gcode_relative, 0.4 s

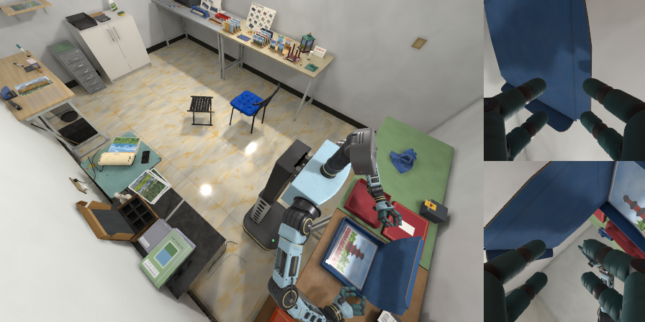R 532 -209 188, 45 89 -10, -64 24 -73, 33, tips 18 -25 131, 19 25 131, -19 25 131, -19 -26 131. L 551 260 199, 74 -67 -1, 67 74 7, 33, tips 19 25 131, 19 -25 131, -19 -25 131, -19 24 131. Base. Camera -18 -513 1224, -31 41 -86, 75 66 4

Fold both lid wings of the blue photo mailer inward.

T1 G91 G1 X10.3 Y-0.2 Z3.3 A9.5 B11.3 C-4.9 S33.8
T2 G91 G1 X0.3 Y0.7 Z-0.8 A-1.1 B0.7 C-0.1 S33.9
